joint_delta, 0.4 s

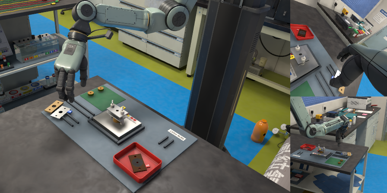R joints 22 21 80 29 -77 -50, 661 -117 125, -1 1 -100, 88 47 0, 81, tips 19 6 149, 31 106 150, 8 106 149, -13 48 79. Torso joints 762. Base. Camera 1066 585 641, -61 -57 -56, -71 70 8

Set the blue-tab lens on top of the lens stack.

R524577279515641443499t500501500i500500500m500500500r500500500 B500500500
